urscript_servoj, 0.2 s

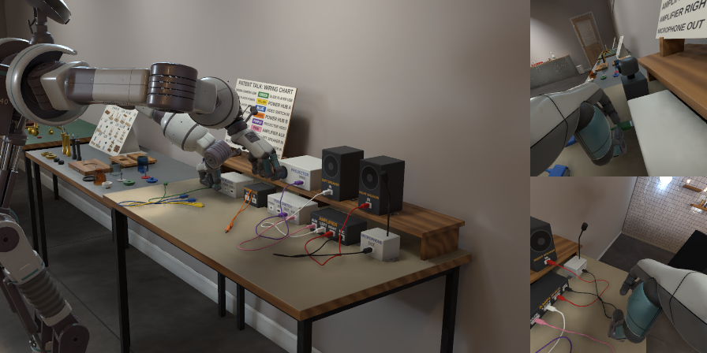R joints 128 77 -126 122 -129 94 -36, 578 -513 1037, 25 0 -97, -1 -100 0, 20, tips 24 30 133, 25 86 135, 9 54 93. L joints 95 16 -115 74 -122 101 -11, 774 148 822, 27 19 -94, 14 -98 -16, 3, tips 24 -40 133, 27 -71 137, 9 -56 79. Torso joints 523. Base. Camera -582 -2102 1571, 57 78 -26, 81 -59 0
servoj([2.2291, 1.3374, -2.1967, 2.1362, -2.2484, 1.6430, -0.6314]) # right
rq_move(212) # right
set_thumb([0.024, 0.030, 0.133]) # right
set_index([0.025, 0.086, 0.135]) # right
set_middle([0.009, 0.054, 0.093]) # right
servoj([1.6588, 0.2740, -2.0028, 1.2875, -2.1351, 1.7572, -0.1909]) # left
rq_move(249) # left
set_thumb([0.024, -0.040, 0.133]) # left
set_index([0.027, -0.071, 0.137]) # left
set_middle([0.009, -0.056, 0.079]) # left
set_torso([0.523])
set_base([0.000, 0.000, 0.0000])

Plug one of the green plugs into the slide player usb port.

servoj([2.2273, 1.3346, -2.1974, 2.1330, -2.2475, 1.6409, -0.6310]) # right
set_middle([0.009, 0.054, 0.092]) # right
servoj([1.6586, 0.3071, -1.9763, 1.3085, -2.1286, 1.7069, -0.1925]) # left
rq_move(255) # left
set_thumb([0.028, -0.066, 0.118]) # left
set_index([0.033, -0.044, 0.117]) # left
set_base([0.000, 0.000, -0.0002])
